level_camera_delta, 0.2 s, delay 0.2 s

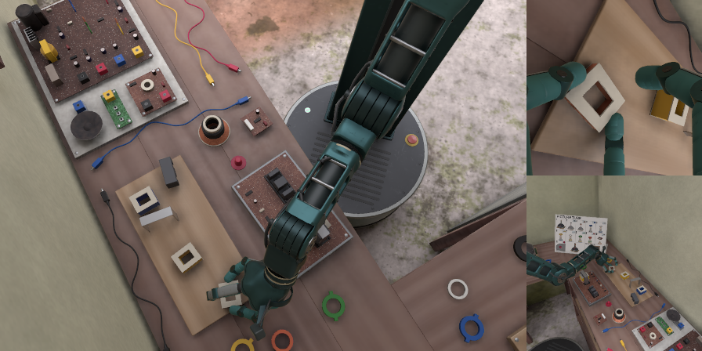R -78 897 44, -69 71 -13, -50 -35 79, 50, tips 0 -36 152, 25 15 151, -30 17 152. Base. Camera 933, 0 95 31, 100 0 0

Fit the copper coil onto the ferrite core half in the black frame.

R501496501500500500451t500528490i477487490m532481484 B500500500
